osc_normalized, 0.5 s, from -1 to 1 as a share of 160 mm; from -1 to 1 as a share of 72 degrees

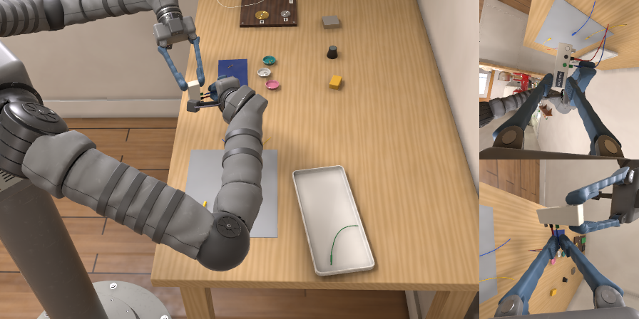R 520 -117 966, 29 82 -49, 17 46 87, 2. L 472 -88 1008, -30 -82 -49, 94 -34 0, 26. Camera -94 -1005 1872, 41 54 -73, 76 -64 -5

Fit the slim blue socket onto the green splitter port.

[0.007, 0.006, 0.017, 0.000, 0.000, 0.000, 1.00, 0.000, 0.000, 0.000, 0.000, 0.000, 0.000, 0.99]
